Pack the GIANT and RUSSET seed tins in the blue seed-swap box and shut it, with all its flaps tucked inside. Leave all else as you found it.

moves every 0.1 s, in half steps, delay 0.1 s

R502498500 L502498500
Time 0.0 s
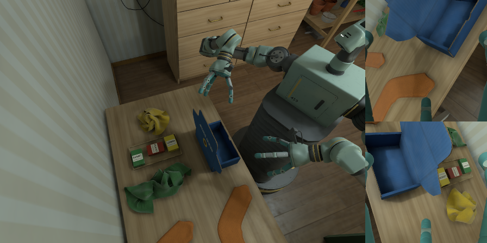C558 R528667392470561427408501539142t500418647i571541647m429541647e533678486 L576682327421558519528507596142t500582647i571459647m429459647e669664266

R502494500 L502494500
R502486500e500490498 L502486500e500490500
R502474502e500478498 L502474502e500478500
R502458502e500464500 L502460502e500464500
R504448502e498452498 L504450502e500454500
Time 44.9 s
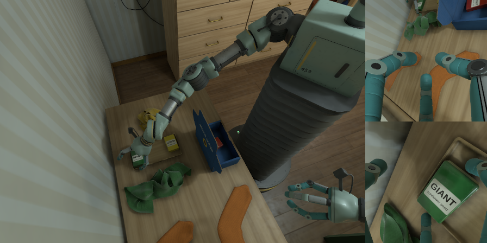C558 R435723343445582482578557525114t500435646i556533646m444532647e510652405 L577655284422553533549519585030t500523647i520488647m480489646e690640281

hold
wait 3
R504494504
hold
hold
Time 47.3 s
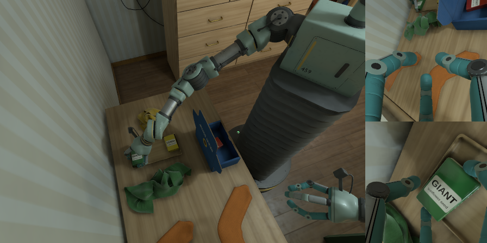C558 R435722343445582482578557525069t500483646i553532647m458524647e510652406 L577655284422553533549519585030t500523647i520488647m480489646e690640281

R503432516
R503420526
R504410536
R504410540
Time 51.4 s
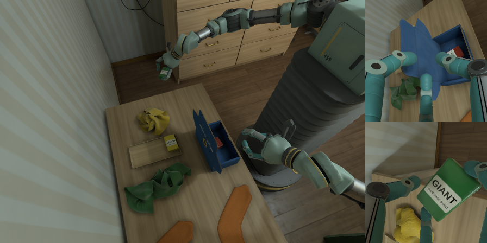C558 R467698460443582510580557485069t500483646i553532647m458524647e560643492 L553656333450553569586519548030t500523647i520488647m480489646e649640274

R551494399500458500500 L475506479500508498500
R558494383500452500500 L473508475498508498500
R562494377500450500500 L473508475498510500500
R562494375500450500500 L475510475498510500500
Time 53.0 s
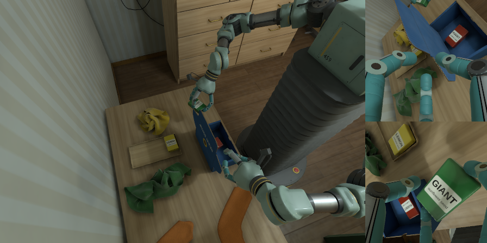C558 R514697400459582459557557559069t500483646i553532647m458524647e561648490 L536665318468557576595522524030t500523647i520488647m480489646e626637286

R569508406500524500500 L476520505498508498500
R552508379500538500500e485554359 L470518510500506496500
R541508364500546500500 L471516512502506496500
R539508358500550500500 L475514515502504496500
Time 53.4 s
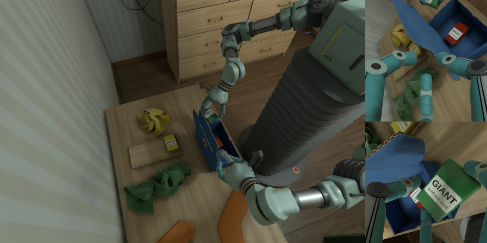C558 R525699385455582465565557550069t500483646i553532647m458524647e560654479 L532668319472558577596521519030t500523647i520488647m480489646e618636292

R537508360500550500500 L485512517502504496500
R534504380500544502500 L493504514
R527502406500534502500 L501500510
R517500445
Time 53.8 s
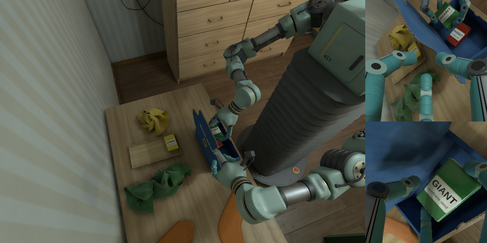C558 R530701363447582479576557531069t500483646i553532647m458524647e561661448 L528671321476558578597518517030t500523647i520488647m480489646e610633299

R509498476498510500500 L506496506500500500500
hold
hold
hold
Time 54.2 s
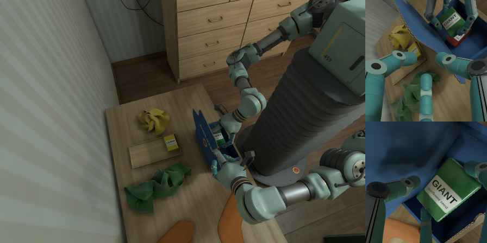C558 R531701358446582482578557526069t500483646i553532647m458524647e563661438 L528671321476558578597518517030t500523647i520488647m480489646e609633300

hold
hold
hold
R500498504
hold
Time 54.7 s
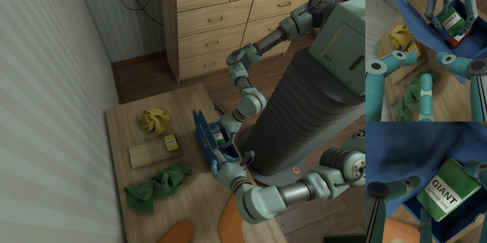C558 R531701358446582482578557526069t500483646i553532647m458524647e563661439 L528671321476558578597518517030t500523647i520488647m480489646e609633300

R498498504
hold
hold
R502496502
hold
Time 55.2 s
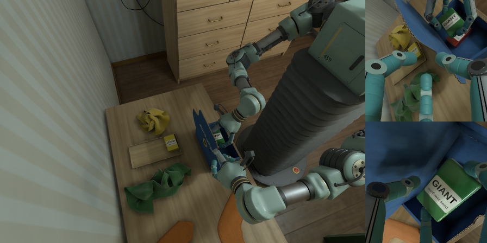C558 R531701358446582482578557526069t500483646i553532647m458524647e563661439 L528671321476558578597518517030t500523647i520488647m480489646e609633300

R502500502
R502516502
R500536502
R500558502
R500570502
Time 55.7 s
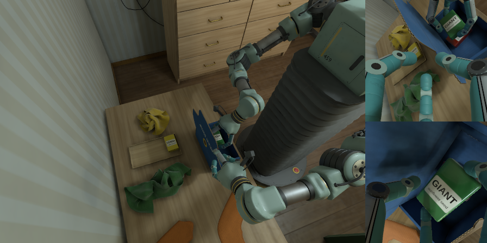C558 R530705358446582482578557526069t500483646i553532647m458524647e564662439 L528671321476558578597518517030t500523647i520488647m480489646e609633300

R500566502
R500550500
R502534502
R502520502
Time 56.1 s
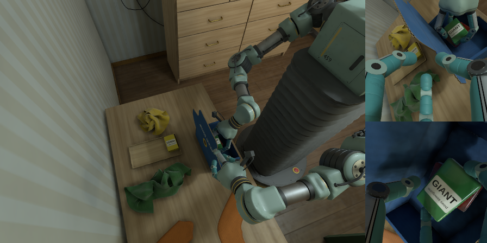C558 R530716358446582482578557526069t500483646i553532647m458524647e566666439 L528671321476558578597518517030t500523647i520488647m480489646e609633300

R502510502500500502500
R502504502498500506500
R506502504495500512500
R508502506491500520500
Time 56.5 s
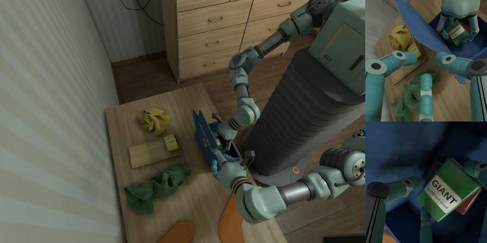C558 R530717358444581482577559526069t500483646i553532647m458524647e567667439 L528671321476558578597518517030t500523647i520488647m480489646e609633300

R508502506489500527500
R510502505489500527500
R508502506491500522500
R506502506493500516500
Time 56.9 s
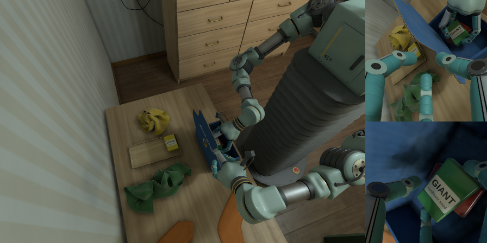C558 R531717358434571478568570523069t500483646i553531647m458524647e569670441 L528671321476558578597518517030t500523647i520488647m480489646e609633300

R504502504
hold
hold
hold
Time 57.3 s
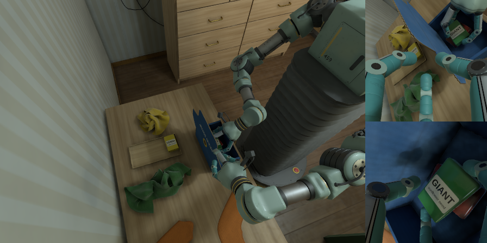C558 R531717358430567477564574521069t500483646i553531647m458524647e570672442 L528671321476558578597518517030t500523647i520488647m480489646e609633300

L501500514
L497504526
L490510545
L487514557
L483516561500502502500
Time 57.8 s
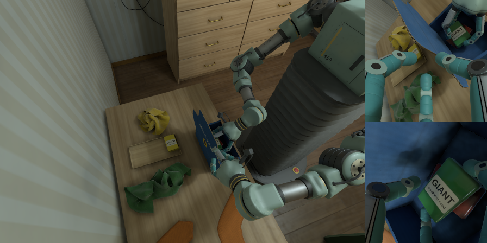C558 R531717358430567477564574521069t500483646i553531647m458524647e571672442 L527672324476558578597518517030t500523647i520488647m480489646e609634301

L485514557500502508500
L490508543499506520500
L497502524496508532500
L503498510494510542500
